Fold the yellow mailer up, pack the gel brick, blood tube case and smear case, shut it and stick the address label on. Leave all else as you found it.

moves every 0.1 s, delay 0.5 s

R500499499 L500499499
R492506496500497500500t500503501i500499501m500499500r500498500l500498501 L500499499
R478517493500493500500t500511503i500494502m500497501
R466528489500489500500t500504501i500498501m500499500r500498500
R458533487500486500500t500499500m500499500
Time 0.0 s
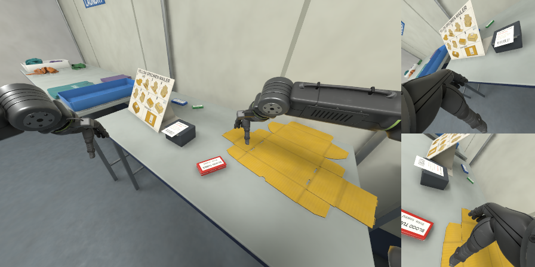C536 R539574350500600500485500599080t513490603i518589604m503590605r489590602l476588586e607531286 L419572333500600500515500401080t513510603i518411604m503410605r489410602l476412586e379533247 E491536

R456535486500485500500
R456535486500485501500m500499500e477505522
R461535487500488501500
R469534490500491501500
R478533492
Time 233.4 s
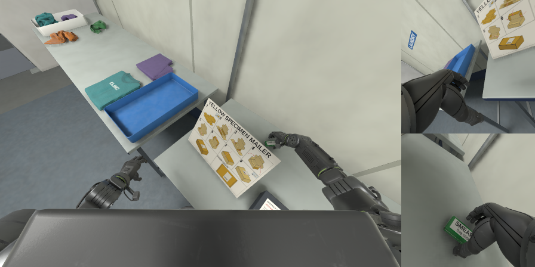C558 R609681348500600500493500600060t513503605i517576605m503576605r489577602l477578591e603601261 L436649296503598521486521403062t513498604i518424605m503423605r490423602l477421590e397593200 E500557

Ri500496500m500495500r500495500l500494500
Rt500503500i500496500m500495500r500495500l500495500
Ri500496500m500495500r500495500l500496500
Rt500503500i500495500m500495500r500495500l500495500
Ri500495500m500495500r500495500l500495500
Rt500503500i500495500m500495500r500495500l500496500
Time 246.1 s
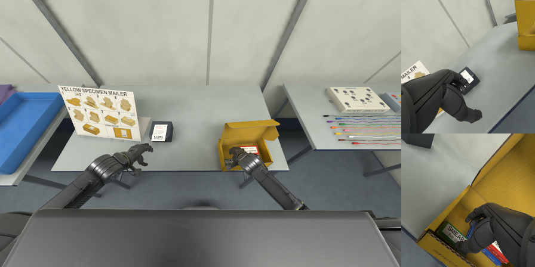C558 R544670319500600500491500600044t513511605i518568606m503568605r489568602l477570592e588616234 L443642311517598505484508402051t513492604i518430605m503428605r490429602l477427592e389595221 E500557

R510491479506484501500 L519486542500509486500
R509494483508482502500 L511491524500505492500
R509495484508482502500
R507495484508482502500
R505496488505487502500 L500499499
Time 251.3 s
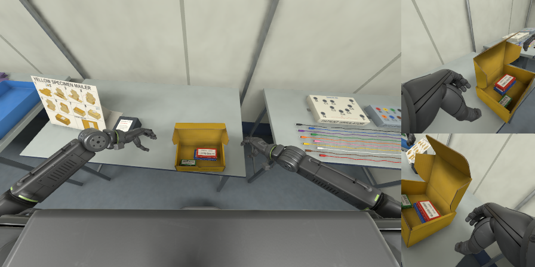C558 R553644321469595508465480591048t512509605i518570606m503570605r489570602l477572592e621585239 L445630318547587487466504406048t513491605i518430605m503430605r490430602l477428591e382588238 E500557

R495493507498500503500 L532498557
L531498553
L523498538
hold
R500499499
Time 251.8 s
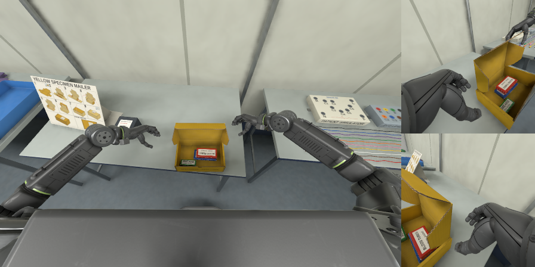C558 R544632341454588487466496594048t512509605i518570606m503570605r489570602l477572592e614588261 L451631326547587486465503406048t513491605i518430605m503430605r490430602l477428591e385592242 E500557

hold
hold
hold
R489502499 L512502499
R477504499 L523505499
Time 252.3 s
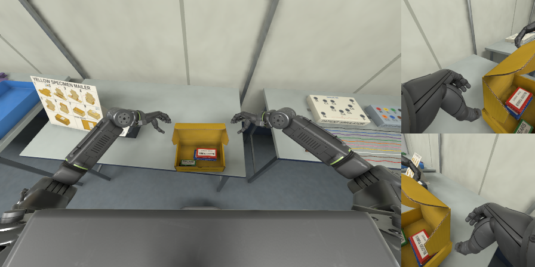C558 R543631342453587487466496594048t512509605i518570606m503570605r489570602l477572592e612588263 L460631342547587485465503406048t513491605i518430605m503430605r490430602l477428591e397600260 E500557

R468506498 L532506498
R467506497 L532506497
R472505495 L528505496
R478504493 L522504493
R485504489504501500500 L515505489504500500500
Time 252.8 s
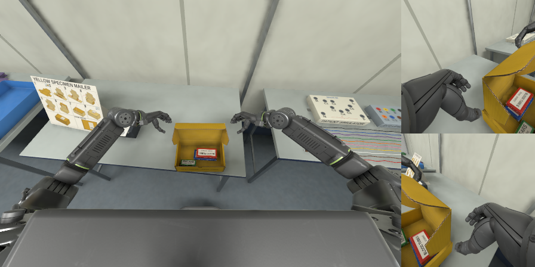C558 R541631342453587487466496594048t512509605i518570606m503570605r489570602l477572592e612588264 L461631343547587486465503406048t513491605i518430605m503430605r490430602l477428591e398601261 E500557

R490506485508501500500 L510506484508501500500
R495508480513500500500 L505508480513501500500
R497509478516500500500t501500500 L502509478516500500500t500501500
R498511477519500500500t501500499 L500512477519500500500
R499513477520500500500t501502500i500499500m500499500r500496500l500496500 L500514478520500499500
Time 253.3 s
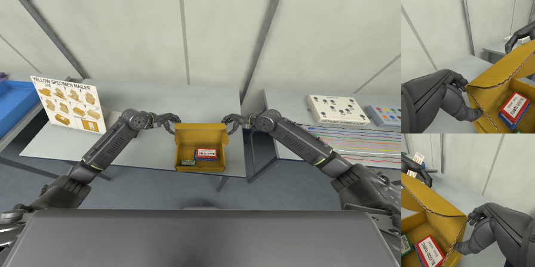C558 R530634341453587487466496594048t512509605i518570606m503570605r489570602l477572592e607593266 L472633341547587486465503406048t513491605i518430605m503430605r490430602l477428591e404605263 E500557

R499516478522500500500t501507499i500496499m500497499r500494500l500494500 L500516479522500500500
R499517479522500500500t501509499i500494499 L500517480522500500500
R499519481523500500500t501505500i500496500 L500518480523500500500
R499520482523500500500t500503500i500495500m500497500r500496500l500496500 L500519481523501500500t501499500i500502500
R500521484524500499500r500496500l500496500 L500521483524500500500
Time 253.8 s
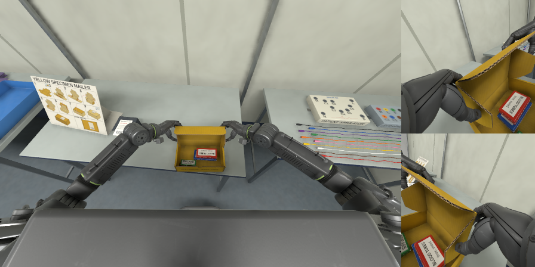C558 R528637334453588504467478592048t512509605i518570606m503570605r489570602l477572592e608597258 L474637335546589503465521409049t512492605i518430605m503430605r490430602l477428591e402607253 E500557

R500522485524500499500t501500500m500497501r500496500l500496500 L500523485524500500500
R500524487524500499500t501500500i500497500r500497500l500497500 L500525487524500499500
R502523488523500500500t500499500m500498500 L500524489523500499500t501502500i500497501m500497500r500497500l500497500
R510513491517501500500t500496500i500502500m500503500r500503500l500503500 L499518492t501509500i500490500m500492500r500491500l500495499
R520498493509501499500t500490500i500508500m500510500r500513500l499513500 L498511496506499499500t500515499i500484499m500488500r500487500l500492498
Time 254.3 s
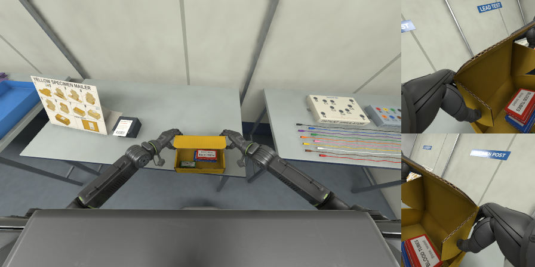C558 R528644328453583530467451581038t513515604i518566605m503566605r489563602l477564592e605604242 L474644329547583529465548420049t512492604i518430605m503430605r490430602l477428591e402610239 E500557

R526479489499501498500t500486500i500512500m500514500r500517500l500516499 L497504500499499499500i500485498m500490500r500490500
R527463483492500496500t500488500i500511500m500512500r500515500 L497502502496498498500t500506500i500489499l500495498
R524450474487500495500i500506500l501506498 L497500502495498498500t500500501l500497499
R517445469485501493500l500504499 L496500502495498498500i500499500
R498451471486505492500 L496500501494498498500i500502501
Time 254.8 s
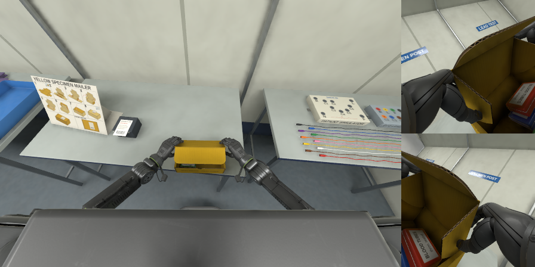C558 R530651325453570553467430563040t513514604i518567605m503565605r489561602l477563592e596612229 L474652325548571552466570437059t513497605i518424606m503425605r490424602l477424591e404611233 E500557

R476461477489510491500 L495500501495499498500m500501500r500502500l499500500
R455473486492515490500e442546483 L496500501496499499500t500494501i500506502m500502500r500505500l500503502
R442480492495519489500e410562487 Lt500489501i500509502m500504500
R435484496496521488500 Lt501481502i500512503m500505501
R435485497497521489500e386548498 Lt501484501i500510502m500504500
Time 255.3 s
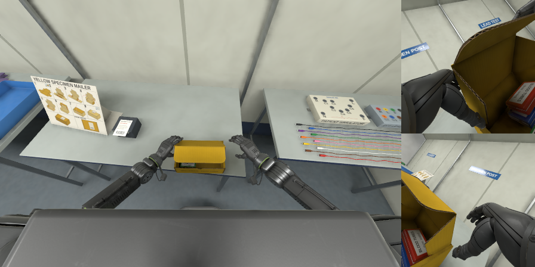C558 R539636316459579545463441571066t513500604i518578605m503579605r489578603l477579590e608600223 L472652326548572549469567432078t512505605i518410604m503417605r490417602l477417589e403610233 E500557

R452487497497515492500 Lt501493500i500505501r500502500l499500500
Rt509504502 L502501498501500500500t500503499i500500499
R487497500t519508504 L506504498503500500500t500508499i500497499m500499500
R494500501t524511505 L509506497505500500500t500509499i500496499m500498500l500499500
Rt530514506 L509509496506499501500t500508499i500496499
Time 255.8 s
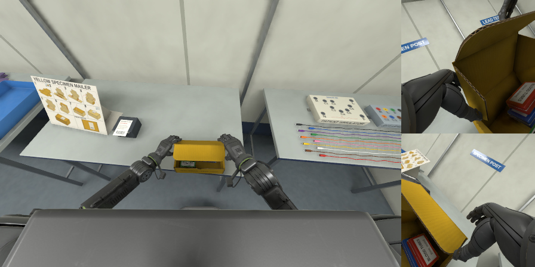C558 R522627312481588543473453584069t507497603i518578605m503579605r489578603l477580590e587614216 L471652327549574546470564429058t512492607i517420607m503421606r490421602l477422590e403610233 E500557

R496501501t533516505 L508511496506499501500t500506499m500498500
Rt537519505 L507513497506499502500t500505500i500497500
Rt539521504 L507513498506499502500t500506499i501497499m500496500r500494500l500494498
Rt540523503 L507511499
Rt538524502
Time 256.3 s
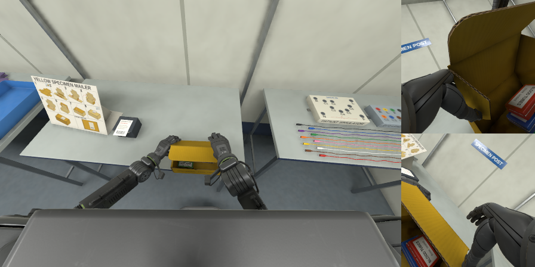C558 R513624311491590542478457588075t491491599i518578605m503579605r489578603l477580590e566622218 L471653327552571547472566430061t512495606i517421606m503422605r490423602l477423591e401609235 E500557

Rt538524501 Lr500498500
Rt539523500 Lt500502500
Rt539522500
Rt539521500
hold
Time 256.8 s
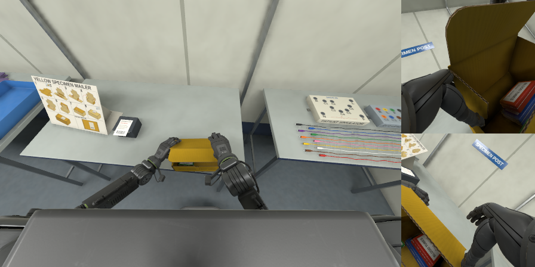C558 R514624311492590542477457587071t493495600i518578605m503579605r489578603l477580590e567622218 L471655326555567551474571434073t512503604i518417605m503418605r490418602l477419589e402609237 E500557

Rt539521500 Lt499503499
R497502503501498504500 Li499500500
R502501503501493504500 Lt499504499
R507500504501488504500t539522500
R510500504501486504500t538523499 Lt498504499i500501501
R511499504501486504500 Lt498504499
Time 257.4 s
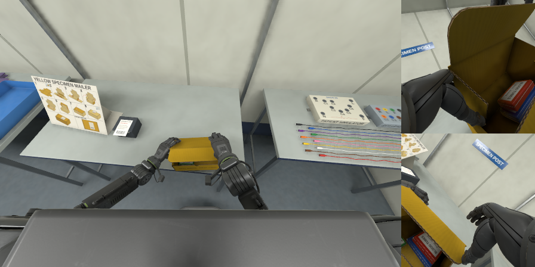C557 R514623311492591542477458588066t494499601i518578605m503579605r489578603l477580590e567622219 L470656326555566550475571434073t513503605i518416605m503417605r490417602l477418589e401609238 E500557

R510500503501487503500 L507501500
R508499503501488503500t528524497 L505499499t498504499
R507499503501489503500 L504498499
R507499502500490503500t521522497 L503497499i501501500
R508499501500491503500t517521497 L503496499
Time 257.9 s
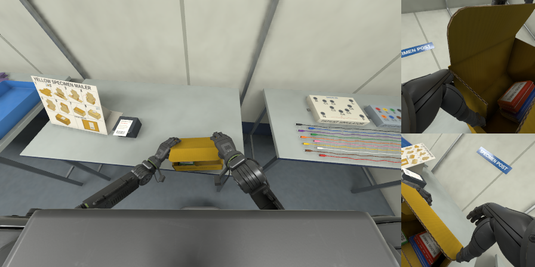C558 R517623311486591540465458584068t506498604i518578605m503579605r489578603l477580590e577620222 L471656326555567551474571434074t513504604i517416605m503417605r490417602l477418589e401609237 E500557

R508499500500492502500t513520498 L502495498t497501500
R508498500500492502500t509518498 L502495498t497500500
R508499500501492501500t506515499 Lt498499501
R508499501500493501500t503511499 Lt501497501
R506499501500495501500t501508500 Li500499499
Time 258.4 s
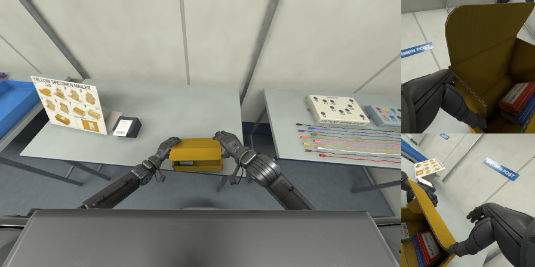C558 R521622312478590537452457577064t522502604i518578605m503579605r489578603l477580590e593613228 L471655326554567551474571434076t514507604i518418606m503417605r490417602l477418589e402609236 E500557

R504499500500497501500t498504500
Rt492491501 L500499499t501498500
Rt488486501 Lt501498500
Rt488487500
Lt501499500
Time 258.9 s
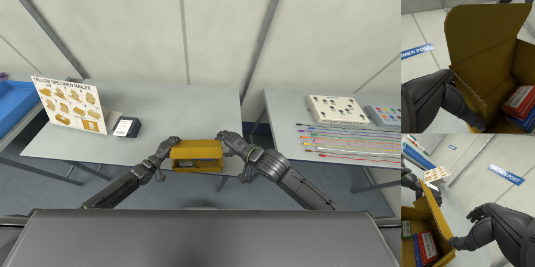C558 R523622312473590534444456570054t528512604i518578605m503579605r489578603l477580590e603606232 L471654326552568551473570434076t511506604i518418606m503417605r490417602l477418589e402610234 E500557

R498499499500501500500t496497499 L500500498i499500501
R490499500499504500500 L498500496499499500500
R481498500499508500500t499499500 L496500494498498501500t501500500
R475498501499511500500 L495501492498498501500i500501500
R472498500500514500500 L495502493499498501500i500501500
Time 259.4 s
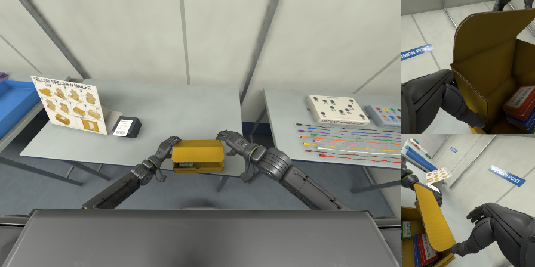C558 R524622312472590534443456569064t516502605i518578605m503579605r489578603l477580590e606604233 L472653326551568552472570435074t512504605i518417605m503417605r490417602l477418589e403610234 E500557

R471499500500516500500 L497504494
R471501499501518500500 L499506496501499499500t500501500i501501500
R471502499501519500500 L500508497502499499500
R474502499501517500500 L501510498t499504499
R482501499501512500500 L501509499502500500500t499507499
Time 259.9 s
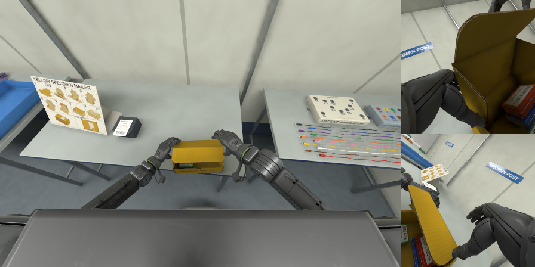C558 R519622312475590535449457574066t513500605i518578605m503579605r489578603l477580590e598610232 L470654324550570552473569433074t513504605i517417605m503417605r490417602l477418589e403610231 E500557

Lt498509498
R498501501 Lt498512498
Lt497515497
R501501502 Lt497516497
Lt497518496
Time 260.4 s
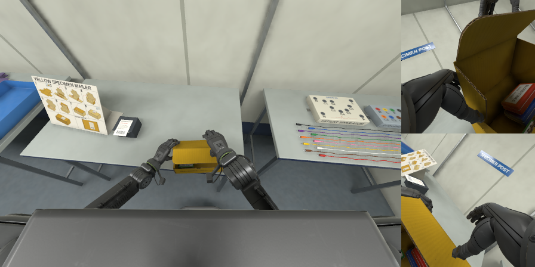C557 R508622313484590541468456584066t513500605i518578605m503579605r489578603l477580590e573622227 L470655324550569553474570433067t514497606i518417605m503417605r490417602l477418589e404610231 E500557

Lt497519495
Lt497521494
Lt497522494
Lt496523493
R501501503 Lt496524493
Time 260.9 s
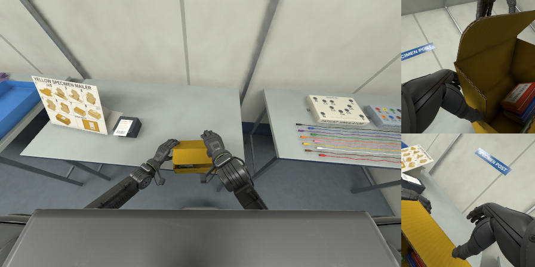C557 R506622313486590542471456585066t513500605i518578605m503579605r489578603l477580590e567623225 L470655323550569553474570433066t514496606i518417605m503417605r490417602l477418589e403610231 E500557

Lt496525492
R501501503 Lt496525492
R501500502 L502508501501500500500t496527491
Lt496527490
Lt496528490
Lt496528489
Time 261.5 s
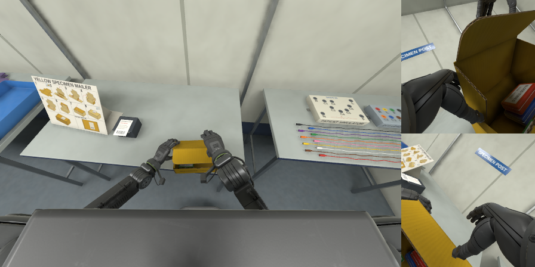C557 R506622313486590542471456585066t513500605i518578605m503579605r489578603l477580590e567623225 L470655324550569553474570433068t514498606i518417605m503417605r490417602l477418589e403610231 E500557

hold
R497503500500501500500
R491510498499504500500e490501494
R486517495499505500500e491501494 Lt496526490i500500501
R488521495e498500496 Lt497525490
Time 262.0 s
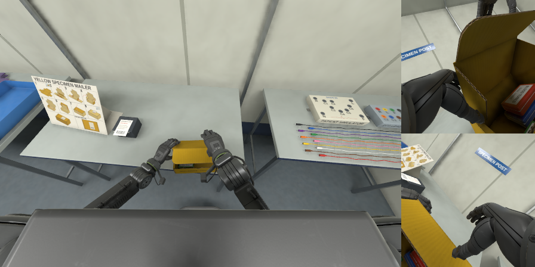C557 R507622314486590542471456585066t513500605i518578605m503579605r489578603l477580590e567623225 L470654324550568553474570434069t513500606i518417605m503417605r490417602l477418589e403610231 E500557

R493522496499502500500e504499497 Lt497524491
R498523498e506498496
R500523498499500500500 Lt497524492i500501500
R500524498498500500500 Lt497523492
R500524498498500499500 Li500501499
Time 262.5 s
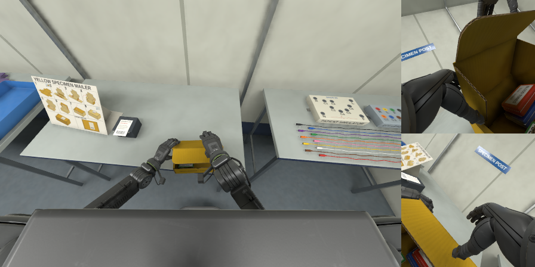C557 R505625313487590542473456586066t513500605i518578605m503579605r489578603l477580590e565623224 L470654324550568553474570434070t513500606i518417605m503417605r490417602l477418589e403610231 E500557

R500524499 Li500500499
R500523500
R500522501501500500500 Lt498524492i500499500
R501522503503500501500 Li500499500
R501521506505500502500
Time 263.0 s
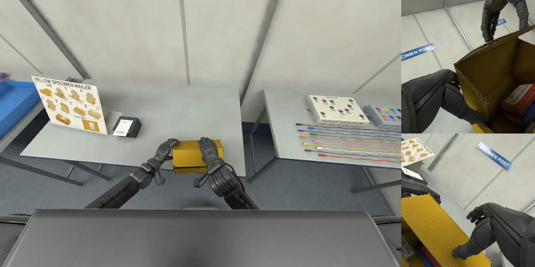C557 R503634311488590541475457587065t513500605i518578605m503579605r489578603l477580590e566622222 L470655324550569553474570434069t513499605i518418606m503417605r490417602l477418589e403610231 E500557

R500520508505500502500
R500517510502500501500
R499515510499500500500t500501500 Lt498523492
R499512511496500499500
R499511512494500498500t499503500 Lt499522492
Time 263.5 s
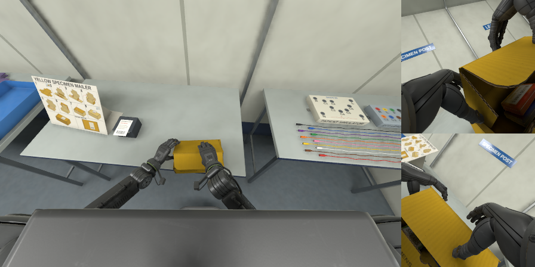C557 R503642311488590541474457587066t513500605i518578605m503579605r489578603l477580590e566622220 L470655324550568553474570434069t513499606i518417605m503417605r490417602l477418589e403610231 E500557

R499510512494500498500 Lt499521493
R499509511494500498500t499505500 Lt499520494
Rt499505501 Lt500519494
Rt499505501 L501508501t500518495
Rt499505501 Lt500517495
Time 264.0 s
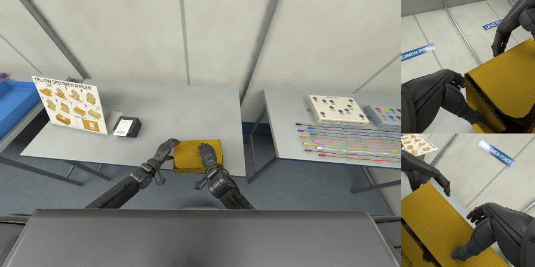C557 R503649314487590543475455586069t513497604i518578605m503579605r489578603l477580590e565622220 L470655324550568553474570434069t513499605i518417605m503417605r490417602l477418589e403610231 E500557

Rt499507501 Lt500517496
hold
Rt499508501
R501504502
R501507501500500500500
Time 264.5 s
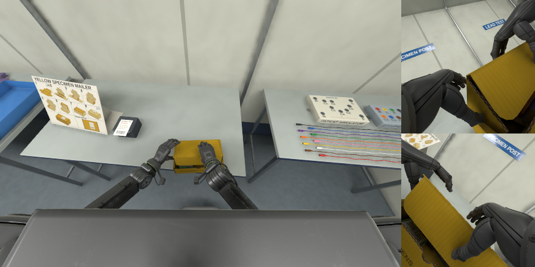C557 R503652317489593536474462589069t513497604i518578605m503579605r489578603l477580590e565623225 L470655324550569553474570434069t513499605i518417605m503417605r490417602l477418589e403610231 E500557

R501510499499500500500t499508501
R500511498
R500511498499500500500
R500511497499500499500t500506500
R501509498
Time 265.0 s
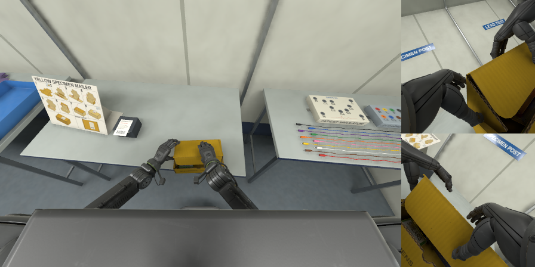C557 R503652317489593536474462589067t512499604i518578605m503579605r489578603l477580590e565623226 L470655324550569553474570434068t514498605i518417605m503417605r490417602l477418589e403610231 E500557

hold
R500504500499500500500t500504500
R500503501i500496501m500498500 Lt500517495
Ri500495501m500497500
Lt501517495
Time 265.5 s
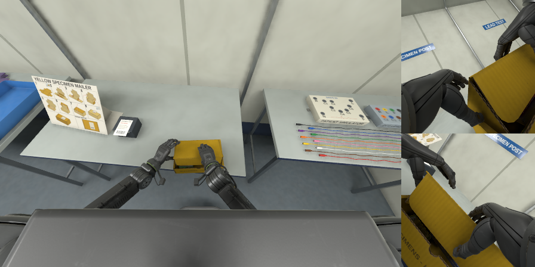C557 R503655315490593535474464589065t512502605i518580605m503579605r489578603l477580590e564623224 L470655324550569553474570434068t514498605i518417605m503417605r490417602l477418589e403610231 E500557

Ri500494500 Lt501517496
Rm500497500
R501502502497500499500i500494501 Lt501516497
R500503503494500498500e503501512
R500504503492500498500 Lt501517496
